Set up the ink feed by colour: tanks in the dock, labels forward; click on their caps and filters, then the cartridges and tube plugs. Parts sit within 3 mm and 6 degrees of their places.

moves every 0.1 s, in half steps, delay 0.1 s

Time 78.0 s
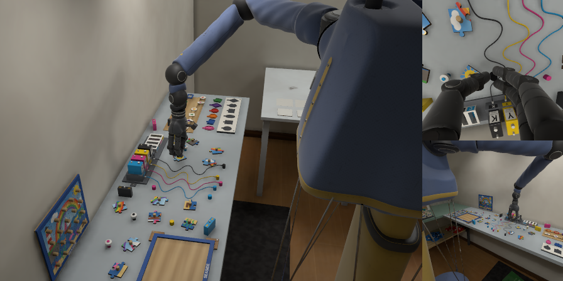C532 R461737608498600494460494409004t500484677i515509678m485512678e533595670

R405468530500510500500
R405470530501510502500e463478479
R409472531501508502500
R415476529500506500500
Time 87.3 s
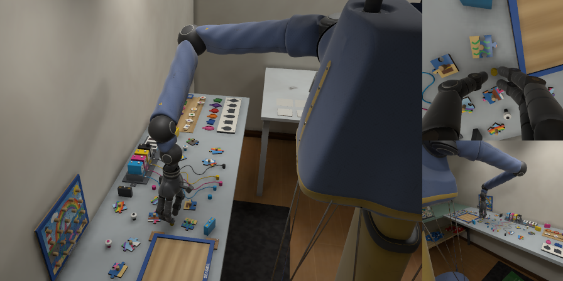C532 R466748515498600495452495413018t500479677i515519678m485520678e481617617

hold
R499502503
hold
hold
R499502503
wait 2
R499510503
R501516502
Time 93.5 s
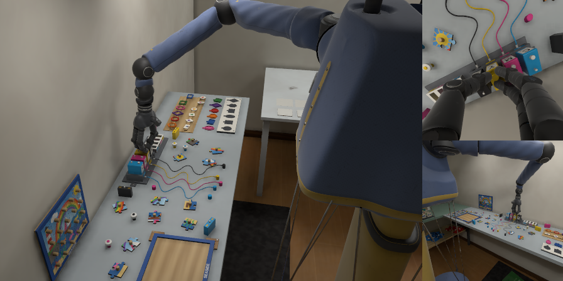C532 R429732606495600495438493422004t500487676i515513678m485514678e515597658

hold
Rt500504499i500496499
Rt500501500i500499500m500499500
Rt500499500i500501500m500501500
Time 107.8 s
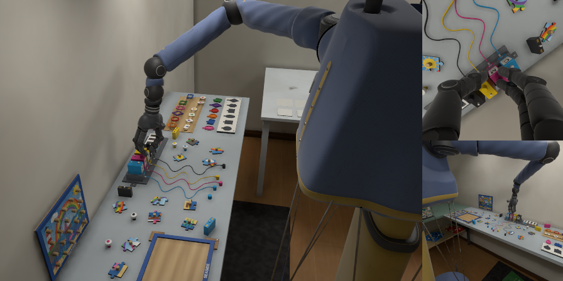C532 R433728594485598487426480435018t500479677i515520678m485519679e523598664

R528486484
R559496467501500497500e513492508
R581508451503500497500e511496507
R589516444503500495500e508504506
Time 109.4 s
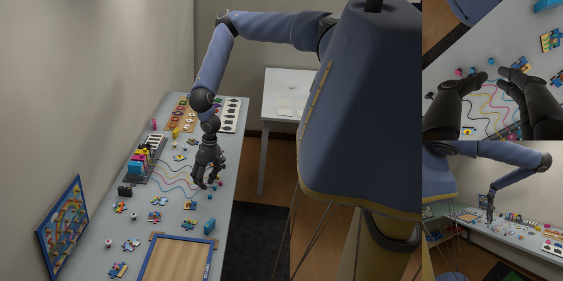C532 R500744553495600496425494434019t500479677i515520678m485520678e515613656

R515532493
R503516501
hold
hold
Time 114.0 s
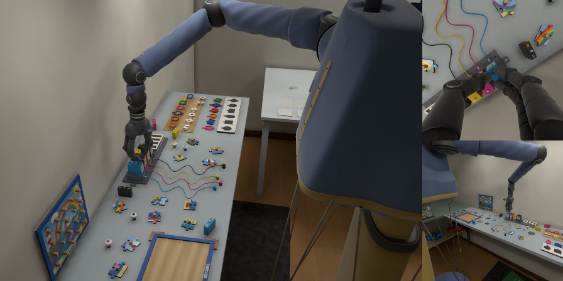C532 R426728583496600496425494434004t500487677i515513678m485514678e504597649

R499508503501500502500
R499514503499500503500
R499518503499500503500
R499520503
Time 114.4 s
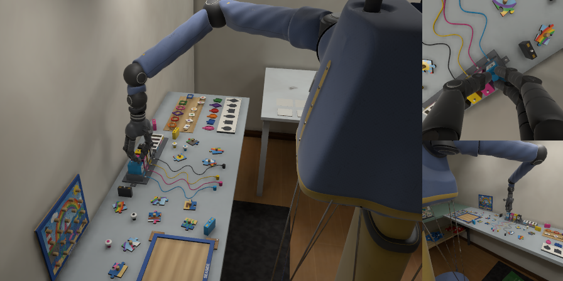C532 R426730583495600495425493434004t500487677i515513678m485514678e504598649

R501520502
R498518501
hold
R499506503
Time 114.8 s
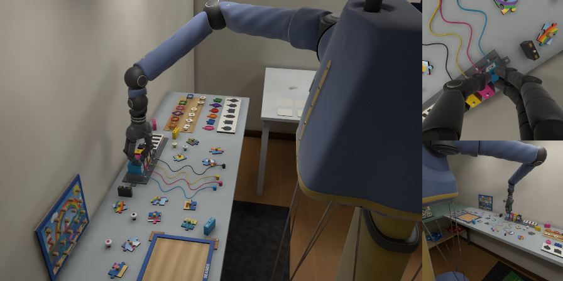C532 R426733582495600495425493434003t500487677i515512678m485514678e504600649

hold
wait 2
Rt500506498i500496499
Rt500503498i500499499m500497499
Rt500496500i500504500m500502500
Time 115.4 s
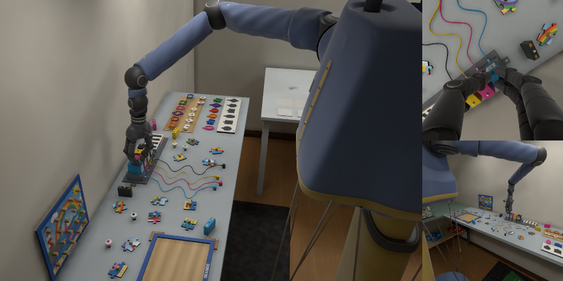C532 R426733583495600495425493434003t500487677i515512678m485514678e504600649

Rt500492500i500507500m500505500
Rt500492501i500507501m500506500
Rt500494500i500506501m500505500
Rt500498500i500502500
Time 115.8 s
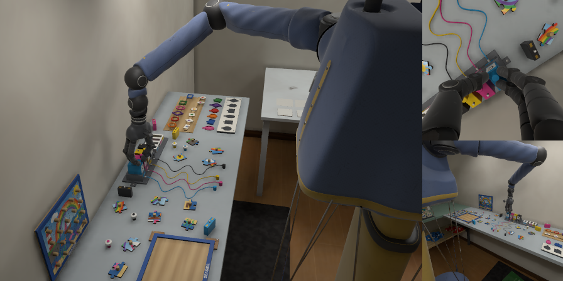C532 R426733583495600495425493434018t500479677i515519678m485519678e504600649

Rm500501500
R498500501
R499492503m500499500
R499484503
R503482503497500503500
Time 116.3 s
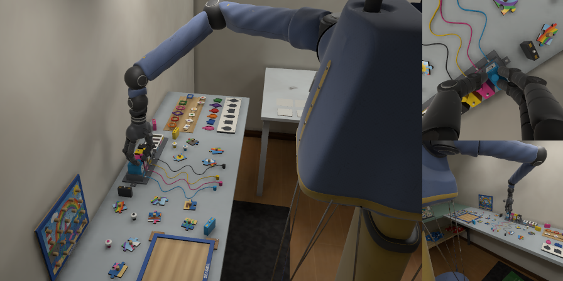C532 R426731583495600495425493434019t500479677i515520678m485520678e505599650

R510488503494500506500
R521496506491500510500
R528502503487500513500
R524508502491500510500
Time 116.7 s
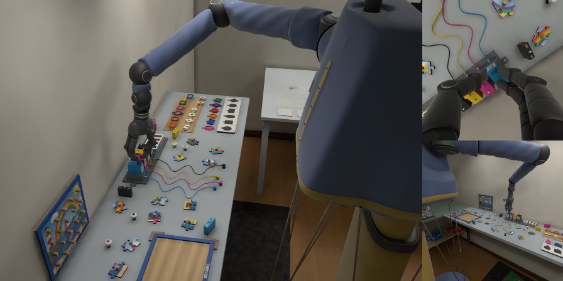C532 R429728583489599491426486435018t500479677i515520678m485519678e513599657

R511512502496500506500
R500514500
R499518503498500501500e500498500
R501518502
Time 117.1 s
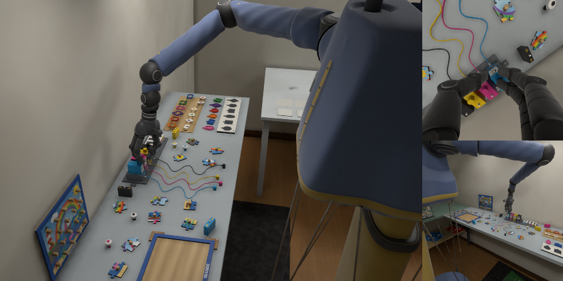C532 R432730582485598488426481435018t500479677i515520678m485518677e516600659

R504522505m500502501
R506528506
R506532506m500502502
R506536504m500502503
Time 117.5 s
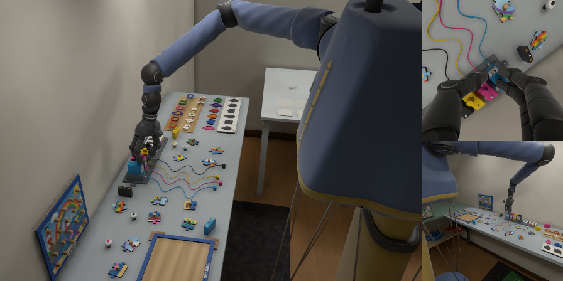C532 R432731582483598487427479435018t500479677i515520678m485519676e517601660

R506540506m500502504
hold
R508536506m500502505
R504524505m500502506
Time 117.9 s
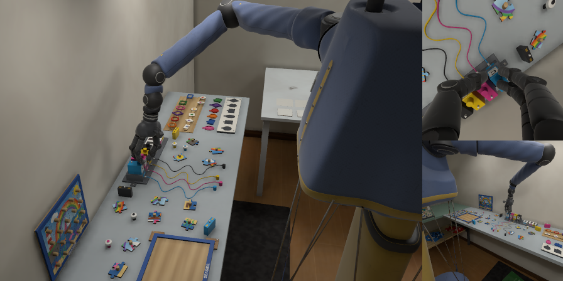C532 R432731582482597487427478435019t500479677i515520678m485520675e518601660

R501510504
R499500503m500502506
R496494501
R496494501
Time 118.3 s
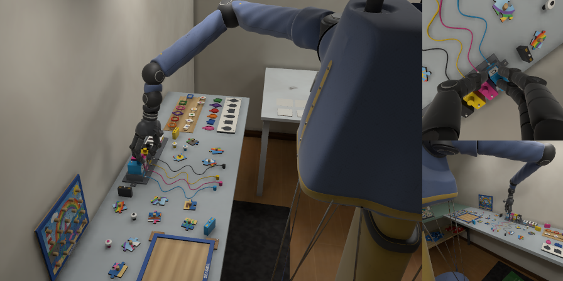C532 R432730583484598487427479435018t500479677i515520678m485519680e517600660

Rm500501500
Rm500498497
hold
R499502503t500498500i500503500m500502497
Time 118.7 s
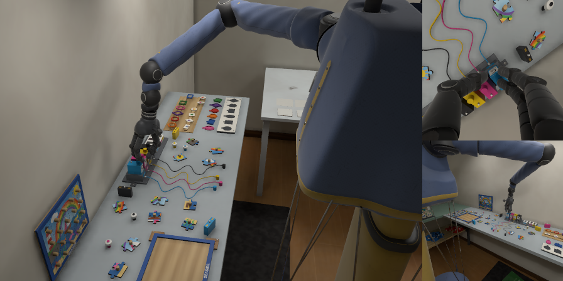C532 R432729583485598487426480435019t500479677i515520678m485520680e517600660

R499494496t500497500
R497486486
R495490455502500499500e470484479
R496500425503500497500
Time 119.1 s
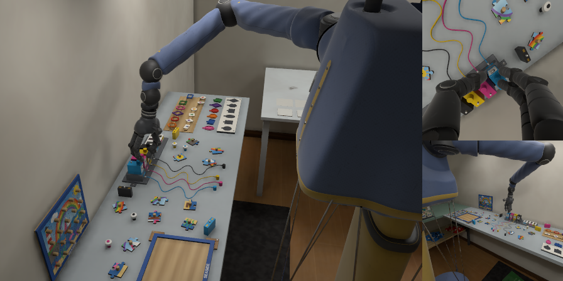C532 R431726580485598487426480435024t500476677i515522678m485522678e514598658

R495512405505500496500
R496518400505500496500
R495522398504500494500e424510426
R496524400504500494500e421508417
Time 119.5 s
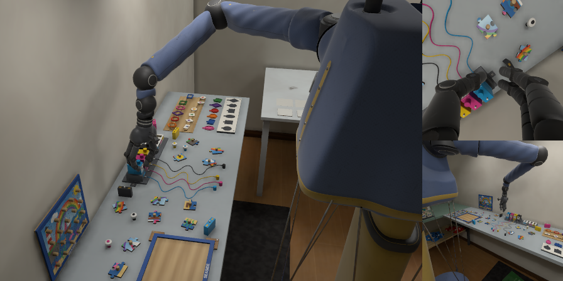C532 R431728563487599490426484435024t500476677i515522678m485522678e504600649

R496524400507500496500e424512414
R496526402507500496500e430520412
R494528403505500496500e432518407
R496536406504500494500e438524405
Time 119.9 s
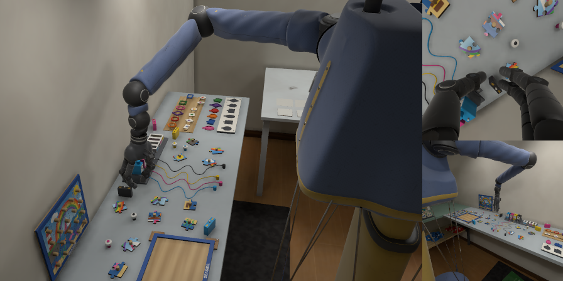C532 R430733539491600495425490434024t500476677i515522678m485522678e485605627

R498544412505500496500e445528407
R496550425503500497500e454530414
R498548452e471528440
R497536480500500500500e487522468
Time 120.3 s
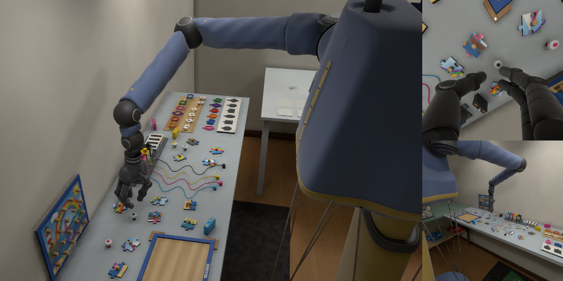C532 R430742521495600498425495434024t500476677i515523678m485522678e477611611

R499520498
R499510503
R499504503
hold
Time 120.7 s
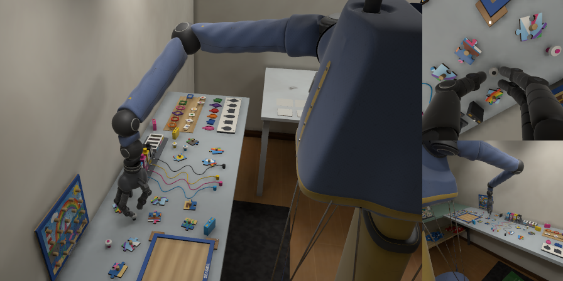C532 R430745520494600499425495434024t500476677i515523678m485522678e476613610

hold
R498510501
R498520501
R499528503
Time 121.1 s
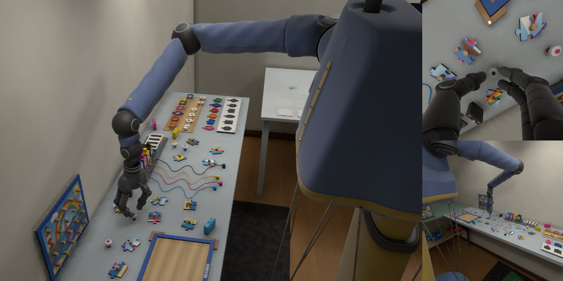C532 R430746519494600498425495434024t500476677i515523678m485522678e476614609

R499530503
R499526503
R499518503
R499512503
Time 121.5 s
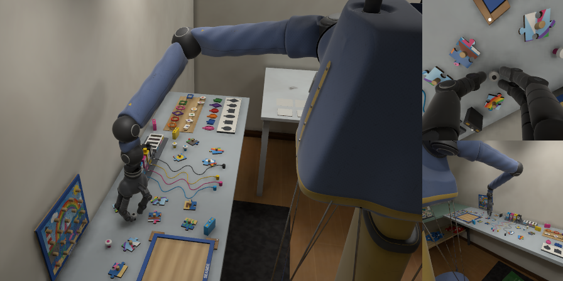C532 R430751520494600498425495434024t500476677i515523678m485522678e477617609

R499506503
hold
hold
Rt500505500i500495500m500496500
hold
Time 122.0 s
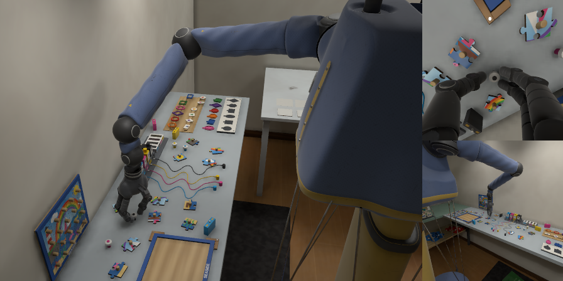C532 R430751520494600498425495434023t500477677i515522678m485522678e477617609

Rt500505500m500496500
Rt500505500i500495500m500496500
Rt500501500i500495500m500495500
Rt500501500i500499500m500499500
Rt500506497i500497498m500497498
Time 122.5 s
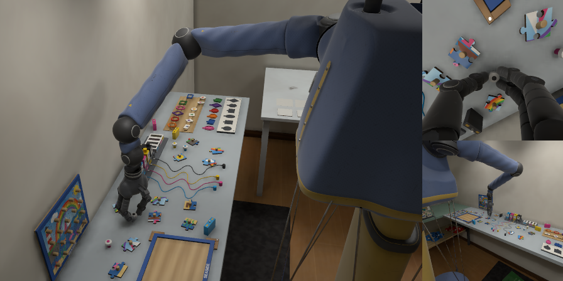C532 R430751520494600498425494434014t500480677i515517679m485518678e477617609

Rt500511495i500495497m500495497
Rt500513495i500492497m500492497
Rt500511496
R499496503
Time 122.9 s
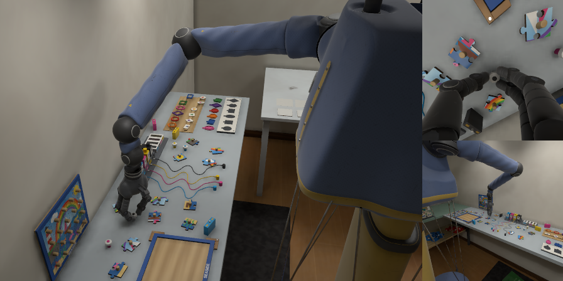C532 R430752520494600498425495434012t500483676i515516677m485518678e477617609

R499482503m500491497
R498460511
R496436525e501448521
R493424549
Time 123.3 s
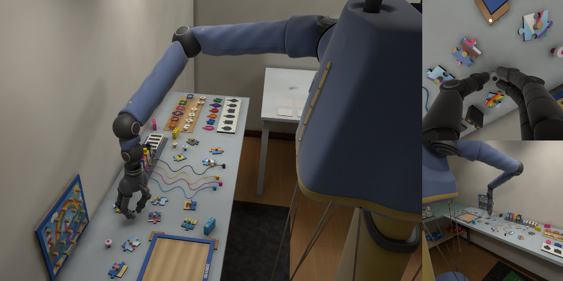C532 R430747520494600498425495434011t500483676i515516678m485518678e477615610

R492430577
R492448600
R489462611e540462567
R490476613e540462562
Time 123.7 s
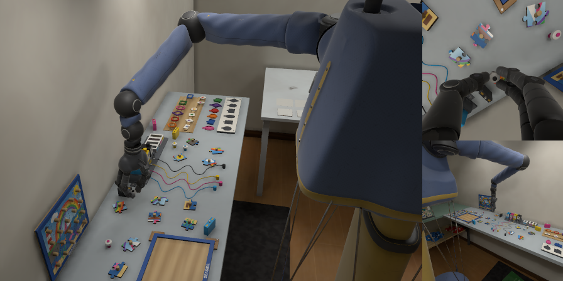C532 R429732535494600498425494434011t500483676i515516678m485518678e483604623

R488482614
R489486616
R489486618
R491484617e545474552
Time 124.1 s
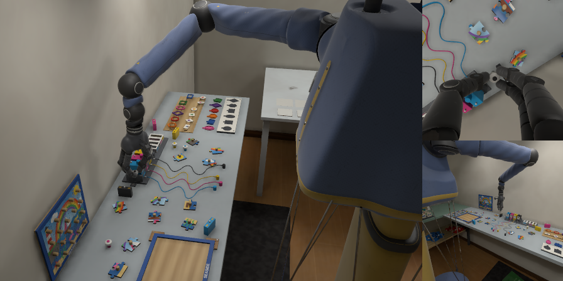C532 R427727562494600498425494434011t500483676i515516678m485518678e496598641

R491484615e546472550
R489486616e548478547
R489486618e544478542
R489490618e543482540
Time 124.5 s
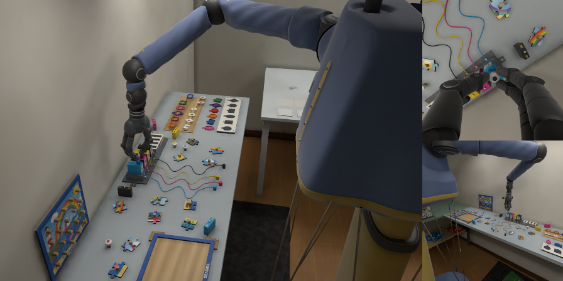C532 R425723583494600498425494434011t500483676i515516678m485518678e504594650

R489492618e543486538
R492504613e541492533
R490512603e532496525
R493528578e522506516
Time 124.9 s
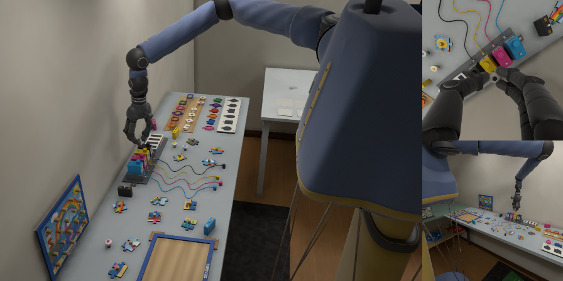C532 R423721610494600498425494434011t500483676i515516678m485518678e515592659

R494534544e508506506
R496528518e503504501
R497516505e503500501
Re501500502
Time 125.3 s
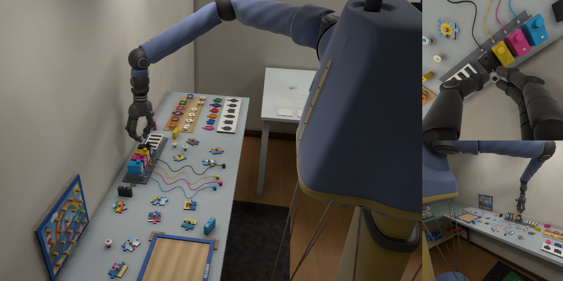C532 R422726618494600498425494434011t500483676i515516678m485518678e515594659

hold
hold
hold
R499508503498500501500
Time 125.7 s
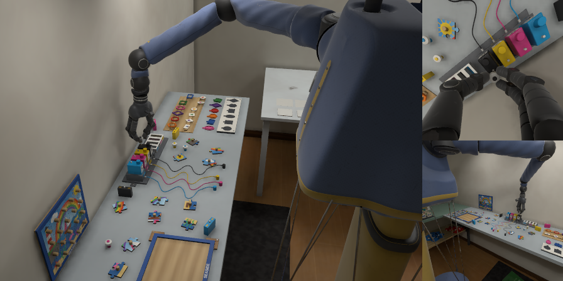C532 R423726618494600498425494434011t500483676i515516678m485518678e515594659

R501514502
R501520502498500501500
R498522501
R499520503
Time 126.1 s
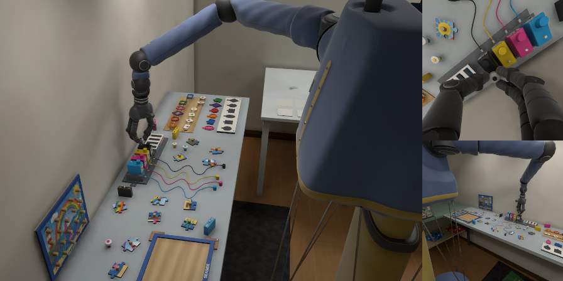C532 R423729618493600497425493434011t500483676i515516678m485518678e516595659

R499516503
hold
R499506503
hold
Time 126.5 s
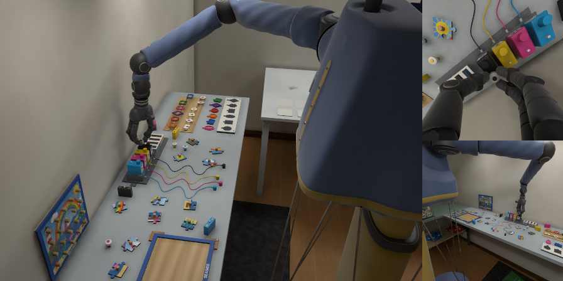C532 R423731618493600497425493434011t500483676i515516678m485518678e516596659

hold
Rt500507498i500494498m500493498
Rt500502499i500498499m500498499
Rt500499500i500501500m500501500
